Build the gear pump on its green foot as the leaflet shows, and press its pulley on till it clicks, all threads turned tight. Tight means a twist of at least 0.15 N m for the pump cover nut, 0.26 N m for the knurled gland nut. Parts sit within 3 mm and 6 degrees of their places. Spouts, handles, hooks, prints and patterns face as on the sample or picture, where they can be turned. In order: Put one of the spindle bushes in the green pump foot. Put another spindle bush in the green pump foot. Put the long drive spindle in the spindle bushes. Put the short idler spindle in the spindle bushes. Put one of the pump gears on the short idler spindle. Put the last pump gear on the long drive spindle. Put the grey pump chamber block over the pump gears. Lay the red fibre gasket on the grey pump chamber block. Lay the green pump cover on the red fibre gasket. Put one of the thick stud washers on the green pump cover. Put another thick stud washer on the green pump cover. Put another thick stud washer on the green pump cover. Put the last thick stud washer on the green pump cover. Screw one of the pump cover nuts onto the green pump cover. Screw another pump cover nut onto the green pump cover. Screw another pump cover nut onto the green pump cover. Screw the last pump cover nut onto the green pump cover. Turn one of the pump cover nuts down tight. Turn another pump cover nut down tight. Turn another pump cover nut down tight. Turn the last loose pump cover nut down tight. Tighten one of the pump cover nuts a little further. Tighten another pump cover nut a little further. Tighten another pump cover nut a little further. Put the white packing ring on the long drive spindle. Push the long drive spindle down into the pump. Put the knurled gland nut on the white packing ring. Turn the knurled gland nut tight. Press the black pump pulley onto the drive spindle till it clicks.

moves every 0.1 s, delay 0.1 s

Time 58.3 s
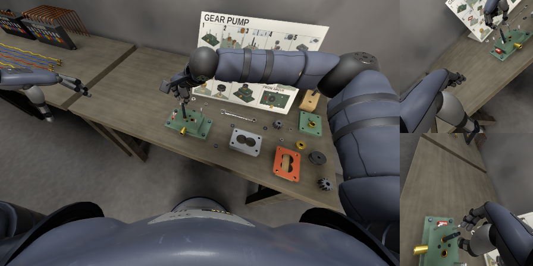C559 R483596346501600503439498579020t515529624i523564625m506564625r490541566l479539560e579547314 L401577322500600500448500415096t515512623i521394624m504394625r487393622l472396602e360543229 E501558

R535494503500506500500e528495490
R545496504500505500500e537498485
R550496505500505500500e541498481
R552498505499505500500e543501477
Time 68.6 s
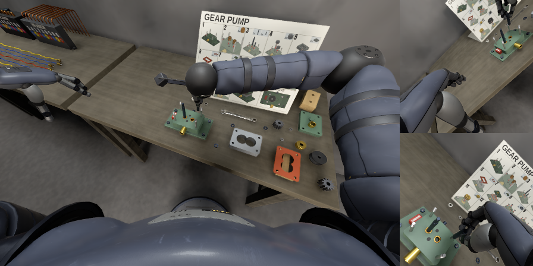C559 R493602343498600506512494599002t514538624i524556626m506553625r490543556l478542551e572548316 L401577322500600500448500415096t515512623i521394624m504394625r487393622l472396602e360543229 E501558

R493526499501500501500
R499517500
R501508500
Rt504510497
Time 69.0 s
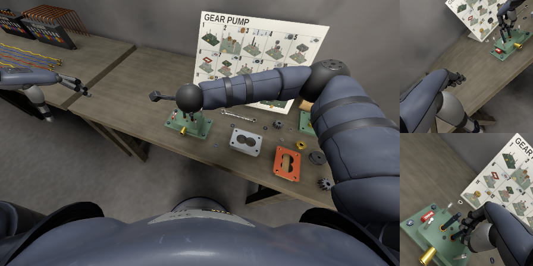C559 R491610342497600507512493599002t514538624i524556626m506553625r490543556l478542551e570553316 L401577322500600500448500415096t515512623i521394624m504394625r487393622l472396602e360543229 E501558

hold
hold
R500501500
R500504500t504507498i498492497m501501500
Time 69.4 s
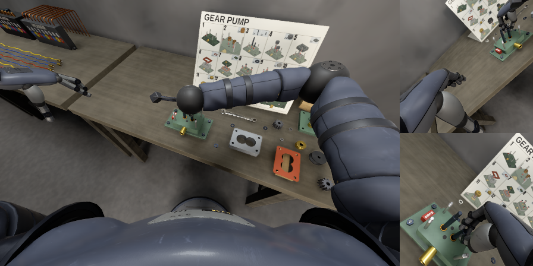C559 R491610343497600507512493599002t515538624i525556626m506553625r490543556l478542551e570554316 L401577322500600500448500415096t515512623i521394624m504394625r487393622l472396602e360543229 E501558

R500505500
R501504500t503507498
R501503499
R500503499
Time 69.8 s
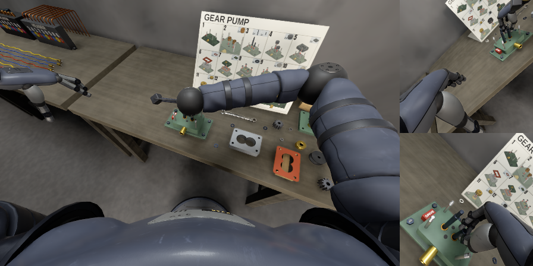C559 R491612343497600507512493599003t515537624i525556626m507554624r490543556l478542551e570555316 L401577322500600500448500415096t515512623i521394624m504394625r487393622l472396602e360543229 E501558

R500505500
R500507500
R500506500
R500504500
